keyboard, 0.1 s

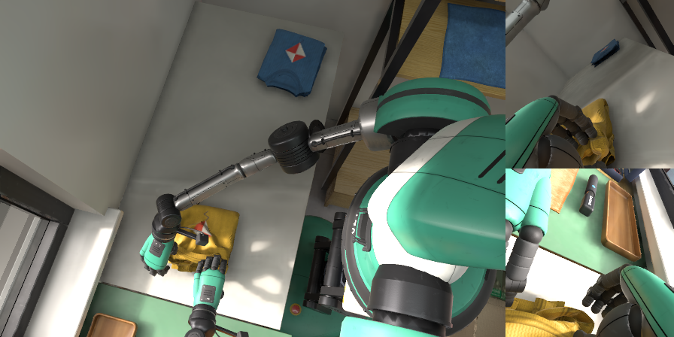R -229 1154 140, 4 100 5, -49 6 -87, 29, tips 15 25 124, 21 69 125, 4 69 126, -13 68 122, -28 71 109. L -87 1151 106, 6 90 43, -13 43 -89, 29, tips 15 -25 124, 21 -69 125, 4 -69 125, -12 -68 122, -28 -71 109. Base. Camera 1199, 0 94 33, 100 0 0

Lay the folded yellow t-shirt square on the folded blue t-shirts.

R> a1 r1 s1 x1 L> s1 x1
